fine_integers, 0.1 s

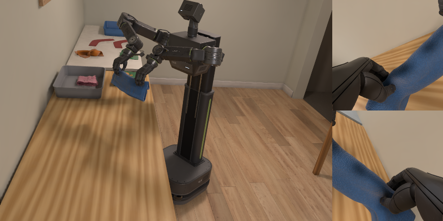R 569 -88 297, 13 0 -99, 99 0 13, 8, tips 14 33 103, 18 54 106, 3 53 105, -11 48 103, -24 48 92. L 568 89 296, 14 0 -99, -99 0 -14, 6, tips 16 -36 102, 18 -56 106, 4 -54 105, -11 -49 102, -24 -49 92. Base. Camera 1649 1274 964, -66 -60 -46, -70 71 10
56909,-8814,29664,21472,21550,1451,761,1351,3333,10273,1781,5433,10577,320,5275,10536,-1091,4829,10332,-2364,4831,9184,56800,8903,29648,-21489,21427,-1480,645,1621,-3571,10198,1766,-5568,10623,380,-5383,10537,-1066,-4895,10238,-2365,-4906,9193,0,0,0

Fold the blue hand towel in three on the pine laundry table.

56671,-8624,29825,21447,21515,1450,0,1694,5840,8951,1724,3525,9850,361,4320,10113,-1062,4610,10257,-2357,4824,9184,56611,9075,29721,-21510,21369,-1548,14,1713,-5929,8902,1642,-3482,9799,405,-4388,10115,-1047,-4722,10179,-2361,-4902,9194,-1846,3315,-579
